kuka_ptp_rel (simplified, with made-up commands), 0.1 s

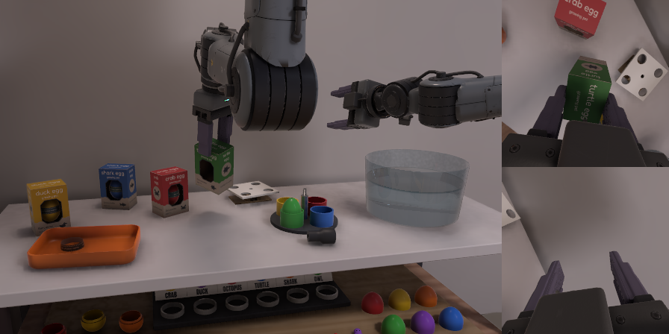R joints -4 18 -52 102 35 -14 -66, 475 -20 232, 93 28 -23, 29 -20 94, 64. L joints -8 1 4 111 -10 -91 48, 427 273 171, 22 5 -98, 66 -75 11, 50. Torso joints 698. Base. Camera -522 402 371, 95 -21 -25, -21 -98 0

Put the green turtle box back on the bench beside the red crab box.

L: PTP_REL {A1 -0.08, A2 0.19, A3 0.16, A4 -0.45, A5 2.92, A6 -0.61, A7 3.85}
L: GRIP(47.6)
